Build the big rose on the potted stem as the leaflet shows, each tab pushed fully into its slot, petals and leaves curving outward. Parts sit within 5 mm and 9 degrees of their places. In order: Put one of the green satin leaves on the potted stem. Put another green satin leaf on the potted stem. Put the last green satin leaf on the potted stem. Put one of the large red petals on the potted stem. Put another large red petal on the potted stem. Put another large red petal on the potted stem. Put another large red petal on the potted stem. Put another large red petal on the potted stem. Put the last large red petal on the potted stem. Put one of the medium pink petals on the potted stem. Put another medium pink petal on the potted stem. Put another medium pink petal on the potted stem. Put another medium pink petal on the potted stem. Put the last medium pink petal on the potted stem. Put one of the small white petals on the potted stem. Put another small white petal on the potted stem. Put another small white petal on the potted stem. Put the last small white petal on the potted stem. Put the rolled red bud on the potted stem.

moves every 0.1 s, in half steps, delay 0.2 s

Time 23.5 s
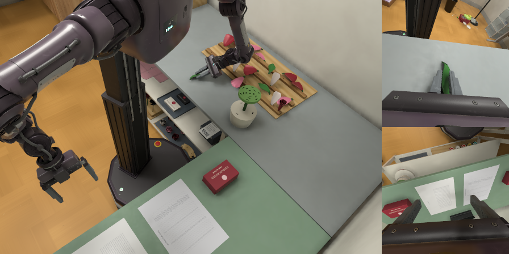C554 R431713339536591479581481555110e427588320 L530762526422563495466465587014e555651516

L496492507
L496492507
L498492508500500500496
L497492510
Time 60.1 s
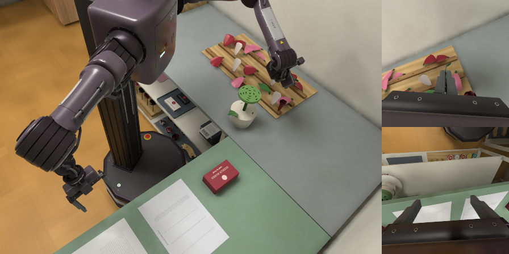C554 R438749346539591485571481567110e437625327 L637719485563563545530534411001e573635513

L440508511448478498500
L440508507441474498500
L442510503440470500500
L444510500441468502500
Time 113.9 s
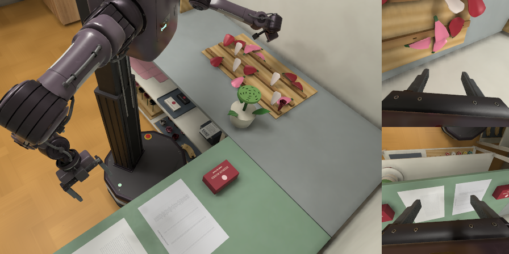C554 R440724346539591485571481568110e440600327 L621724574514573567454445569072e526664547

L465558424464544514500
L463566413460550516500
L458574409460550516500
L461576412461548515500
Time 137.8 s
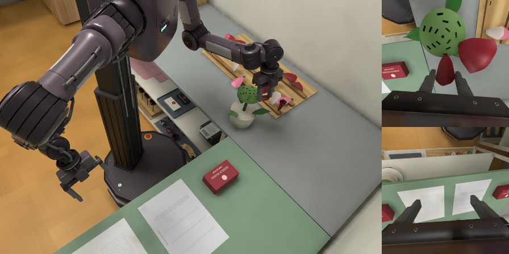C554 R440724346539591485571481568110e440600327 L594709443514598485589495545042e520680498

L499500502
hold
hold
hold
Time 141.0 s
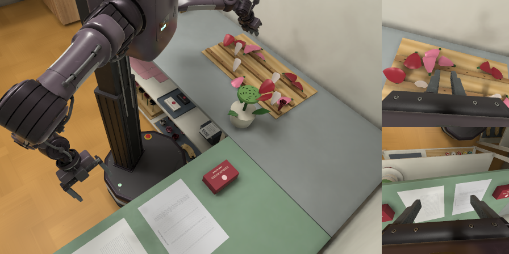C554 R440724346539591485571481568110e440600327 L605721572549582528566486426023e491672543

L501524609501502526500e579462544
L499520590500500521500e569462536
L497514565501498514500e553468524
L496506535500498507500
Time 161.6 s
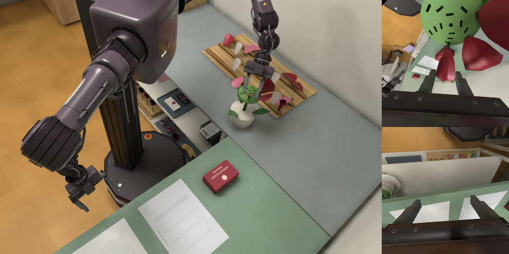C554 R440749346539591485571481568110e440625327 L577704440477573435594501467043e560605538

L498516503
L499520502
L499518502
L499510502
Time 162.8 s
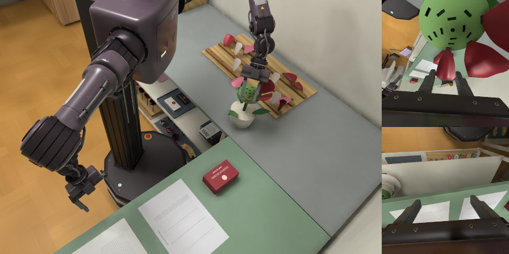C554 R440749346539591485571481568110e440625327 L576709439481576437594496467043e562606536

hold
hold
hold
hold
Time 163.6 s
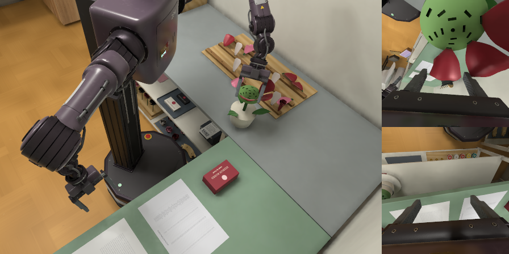C554 R440749346539591485571481568110e440625327 L576708440481576438594497467080e562605535

L523450571506488501460
L534458592510482503500
L542472606511476504500
L548484612513474505460
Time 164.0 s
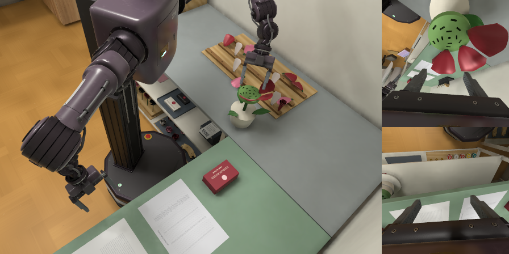C554 R440749346539591485571481568110e440625327 L581699452485578439596497473076e554601545

L551492615514474504469
L552500616514472504500e466498526
L551504615514472504500e474494517
L551508615516472505500
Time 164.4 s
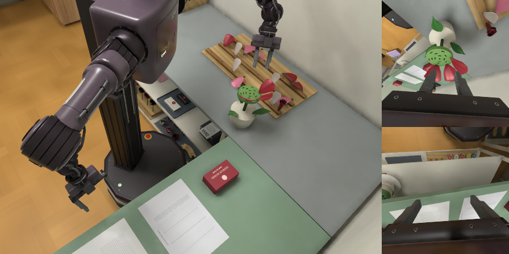C554 R440749346539591485571481568110e440625327 L592696476495583445600502493041e542601557

L551514615516472505500
L551518615514472504500
L552522614514472504500
L552526614514472504500
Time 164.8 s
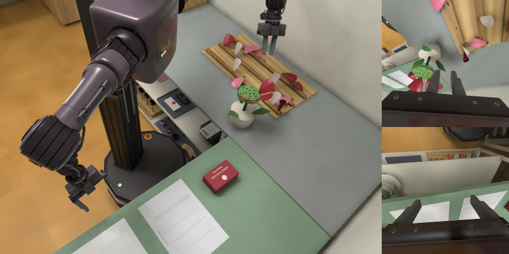C554 R440749346539591485571481568110e440625327 L604698501503589454599504515023e538601561

L550528613514472504500
L547532611514474504500
L545536605514474504500
L537536584510478503500
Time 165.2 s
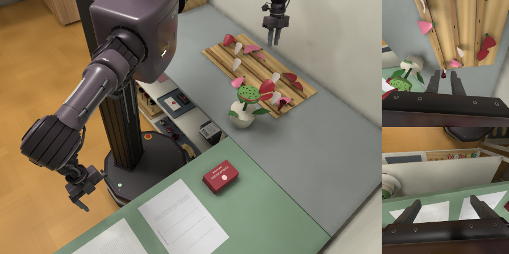C554 R440749346539591485571481568110e440625327 L617704526509593464593505536023e540603560

L525530556506486501500
L511516529504492500500
L502502508
hold
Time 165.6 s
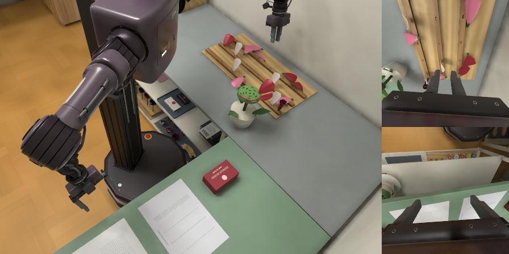C554 R440749346539591485571481568110e440625327 L624712542511595471587505549023e546607557

hold
hold
hold
L497498498
hold
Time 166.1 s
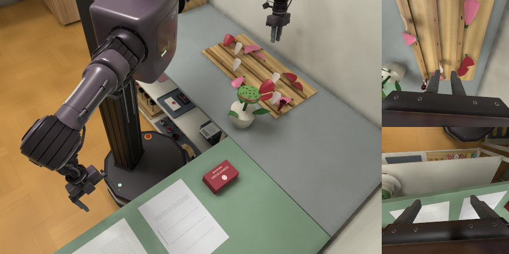C554 R440749346539591485571481568110e440625327 L624712542512595472587504550023e547608557

hold
hold
B500500497
B500500487
B500500473
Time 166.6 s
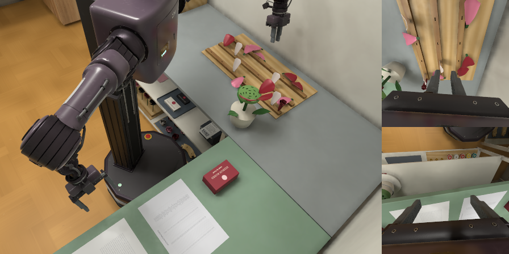C554 R440749346539591485571481568110e440625327 L624711542512595472587504549023e546608557

B500500460
B500500449
B500500440
B500500433
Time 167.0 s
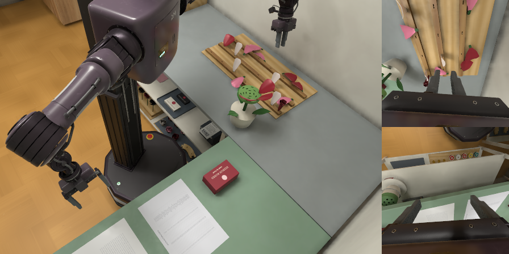C554 R432749349538591482576481562110e430625329 L630712530509595471590504543023e554608551

B500500429
B500500429
B500500431
B500500435
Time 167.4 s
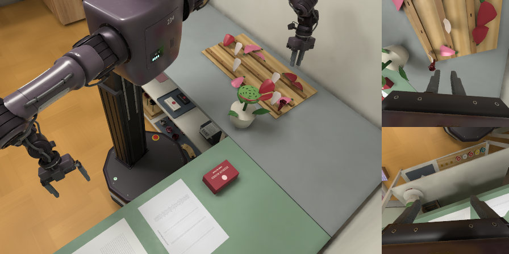C554 R410749357533591475587481545110e404625338 L641712494503595470597504524023e571608530

B500500443
B500500453
B500500465
B500500477
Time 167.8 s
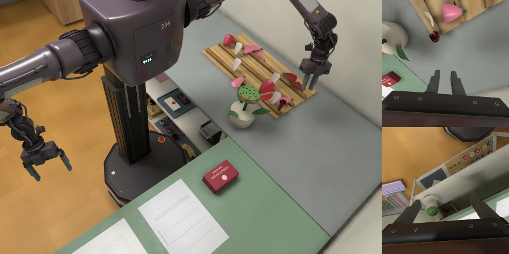C554 R391749369528591468594481527110e382625352 L645711458497595470600504504023e583608507

hold
hold
hold
hold
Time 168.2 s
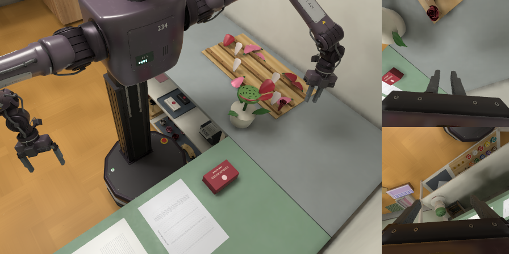C554 R384749375525591466596481520110e374625359 L644711444495595470600504496023e586608498

L497498501
hold
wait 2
R499502502 L499502502
R499512502e500512500 L499510502e501512498
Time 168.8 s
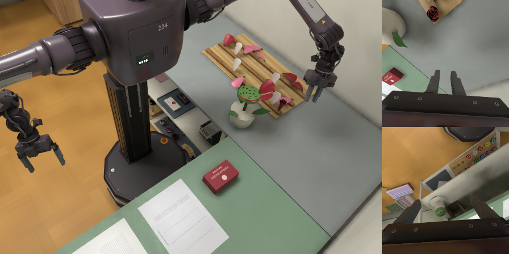C554 R385749375525591466596481520110e374625359 L644712444495595470600504496023e586608498

R499526502e501526498 L497524501e501526498
R497536501e500536500 L497536501e501536498
R498546499e496540502 L497544501e502542497
R500548500e496542502 L499544502e502544497
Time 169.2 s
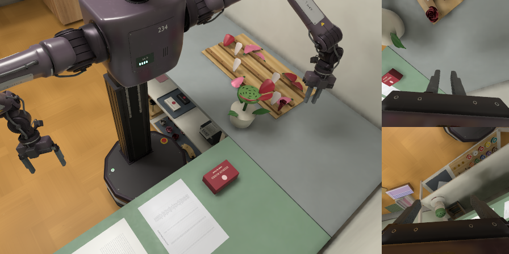C554 R385752375525591466596481520110e374628359 L644715444495595470600504496023e586611498

R499540502e500540500 L499538502e501542498
R498536503e501538498 L499536502e501540498
R499538502e501538498 L497538501e501538498
R500536500e500536500 L497536501e501536498
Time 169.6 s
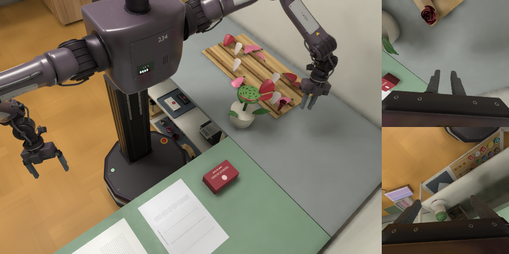C554 R385762375525591466596481520110e373637359 L644725444495595470600504496023e586620498

R499534502e500532500 L499532502e499536497
R499538502e500538500 L499536502e499540497
R497542501e501542498 L499540502e501542498
R497538501e501538498 L497536501e501538498
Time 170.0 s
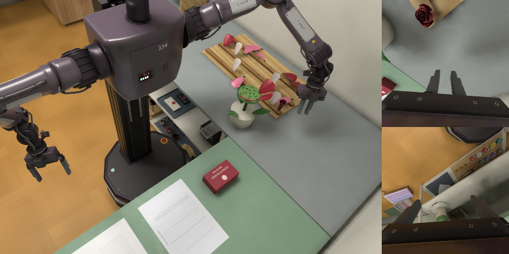C554 R385770375525591466596481520110e373645359 L644733444495595470600504496023e587628498

R499536502e501536498 L497534501e501536498
R500534500e501534498 L499532502e501536498
R499534502e500532500 L499532502e501536498
R499528502e504530498 L497528501e498532499
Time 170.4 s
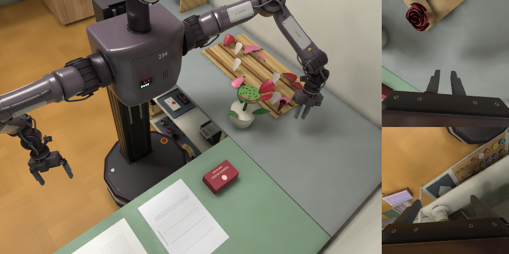C554 R385779375525591466596481520110e373654359 L644742444495595470600504496023e587637498

R500518500e508522493 L497518501e497526501
hold
hold
L499498502
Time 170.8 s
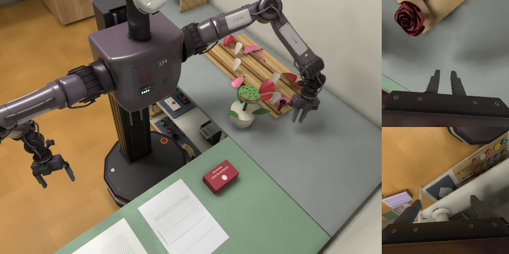C554 R385785375525591466596481520110e374661359 L644748444495595470600504496023e586644498

hold
hold
L511488529502492501500
L525478561506484501500
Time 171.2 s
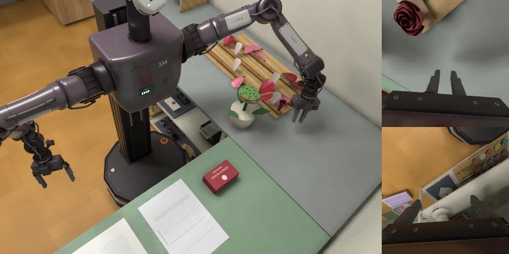C554 R385785375525591466596481520110e374661359 L644748444495595470600504496023e586644498

L534478585508478502500
L538482601508474502500
L533486610510472503500
L528490611510472503500
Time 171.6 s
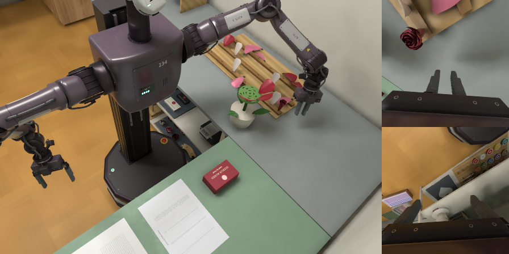C554 R385785375525591466596481520110e374661359 L650744456497596473600505507023e585643501

L521494612510472503500
L517498614510472503500
L511500615510472503500
L504504616511470504500
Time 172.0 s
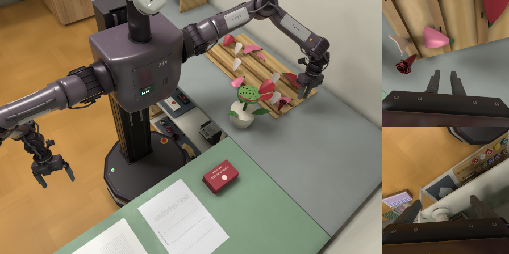C554 R385785375525591466596481520110e374661359 L657742480500598480595506529023e584645506

L498506615511470504500
L493508614511472504500
L487512613510472503500
L481518612511472502500
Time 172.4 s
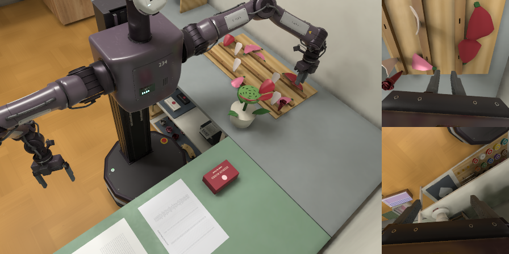C554 R385785375525591466596481520110e374661359 L659743506500599487586506550023e583648509

L477526607511474502500
L477534598510476503500
L481540572508482502500
L486540543506488501500
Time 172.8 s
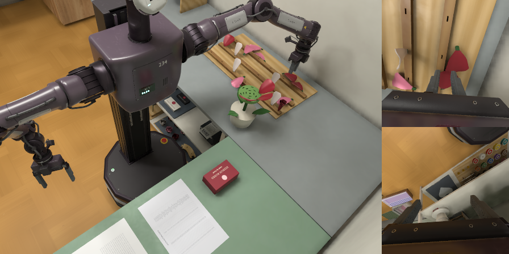C554 R385785375525591466596481520110e374661358 L656748531500600495574503568023e583654514

L492522518
L497504505
hold
hold
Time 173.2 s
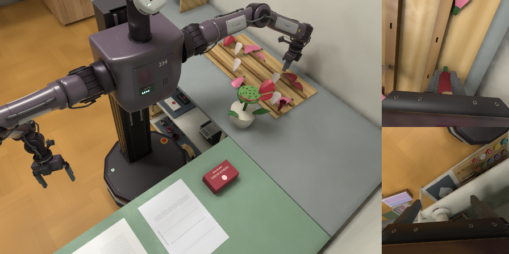C554 R385785375525591466596481520110e374661358 L653756542499600499566502575023e583661515

L498498499
hold
L496506500
L495520501500498500500
L495530501
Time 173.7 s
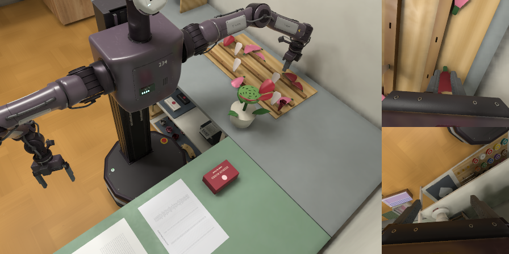C554 R385785375525591466596481520110e374661358 L653756542499600499566501575023e583661515

L496528502
L497522501
L497516501
L497508501
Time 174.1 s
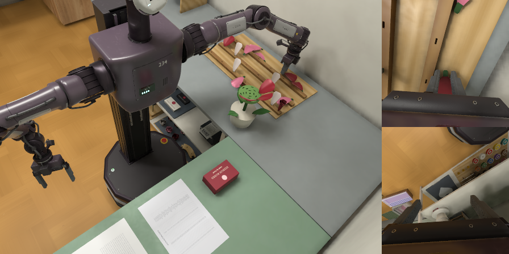C554 R385785375525591466596481520110e374661358 L653761542499600499566501575023e584663514

L497502501
hold
hold
L498498499501500498496
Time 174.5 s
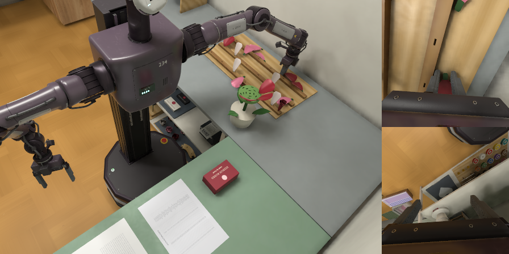C554 R385785375525591466596481520110e374661358 L652764542499600499566501575023e584664514

hold
hold
hold
L499496502500500500496
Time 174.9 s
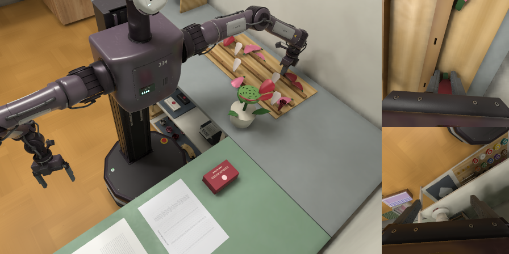C554 R385785375525591466596481520110e374661358 L653764542500600500566501575021e584664515

hold
L497498501500500500496
hold
L497498501500500500496
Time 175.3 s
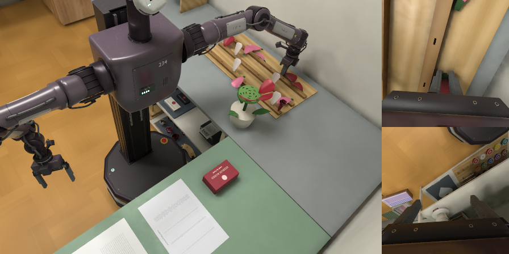C554 R385785375525591466596481520110e374661358 L653764542499600500566501575015e584664514

hold
L497492501500500500505
L497480501
L498466499
L498458499
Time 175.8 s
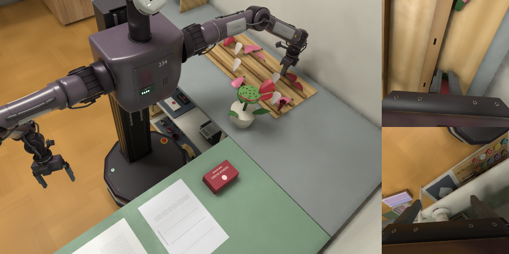C554 R385785375525591466596481520110e374661358 L653764542499600500566501575014e584664514

L497466501
L496482502
hold
hold
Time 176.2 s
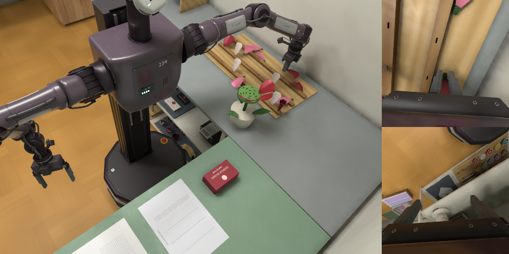C554 R385785375525591466596481520110e374661358 L653756542500600500566501575013e583661515

hold
R497498501 L498496499498500499505
R497492501e500492500 L498490499e499488502
R497484501e499482502 L497482501e500478500
